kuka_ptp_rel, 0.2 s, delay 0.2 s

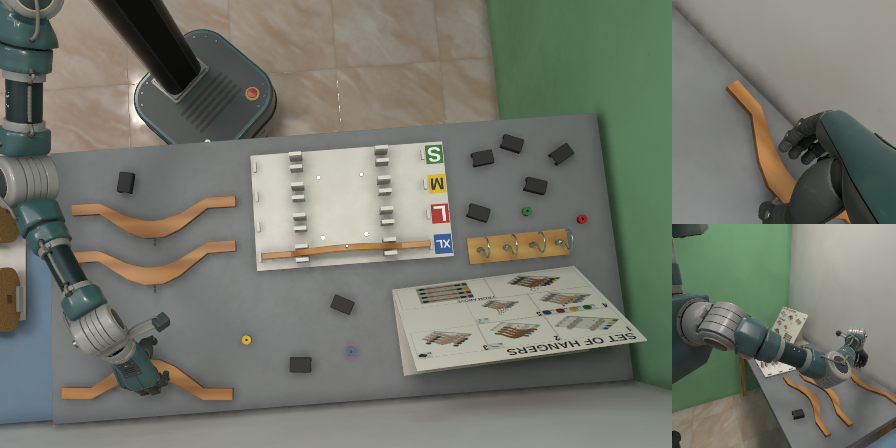R joints 39 53 -16 60 43 -69 20, 589 -560 879, -9 10 -99, 83 -54 -13, 56, tips 15 11 124, 21 82 125, 4 82 125, -13 83 121, -28 84 109. Torso joints 710. Base. Camera 798 -224 2119, -9 10 -99, 76 65 -1

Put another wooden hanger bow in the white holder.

PTP_REL {A1 -1.62, A2 -0.31, A3 0.57, A4 -0.65, A5 -3.77, A6 2.18, A7 5.82}
GRIP(56.7)
